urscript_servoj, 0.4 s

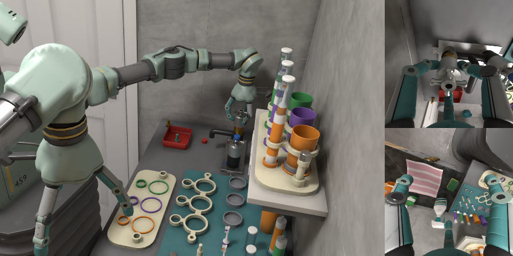R joints 123 38 -78 111 -106 139 119, 360 -162 396, 0 0 -100, 0 100 0, 142, tips 0 -82 147, 71 41 147, -71 41 147. L joints 95 69 -97 39 -122 109 -108, 431 713 131, 0 0 -100, 72 -69 0, 40, tips 0 27 146, 24 -14 146, -25 -15 146. Torso joints 406. Base. Camera 669 -507 841, -28 80 -53, 93 37 7
servoj([2.1384, 0.6591, -1.3619, 1.9310, -1.8484, 2.4221, 2.0764]) # right
rq_move(0) # right
set_thumb([0.000, -0.082, 0.147]) # right
set_index([0.071, 0.041, 0.147]) # right
set_middle([-0.071, 0.041, 0.147]) # right
servoj([1.6567, 1.1981, -1.6896, 0.6801, -2.1380, 1.9058, -1.8932]) # left
rq_move(182) # left
set_thumb([0.000, 0.027, 0.146]) # left
set_index([0.024, -0.014, 0.146]) # left
set_middle([-0.025, -0.015, 0.146]) # left
set_torso([0.406])
set_base([0.000, 0.000, 0.0000])

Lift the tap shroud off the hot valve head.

servoj([2.1385, 0.6586, -1.3609, 1.9319, -1.8481, 2.4220, 2.0780]) # right
servoj([1.8683, 1.2773, -1.7709, 0.7974, -2.2802, 2.0834, -1.9562]) # left
rq_move(209) # left
set_thumb([0.000, 0.011, 0.140]) # left
set_index([0.005, -0.003, 0.137]) # left
set_middle([-0.006, -0.004, 0.137]) # left
set_base([0.000, 0.000, 0.0001])
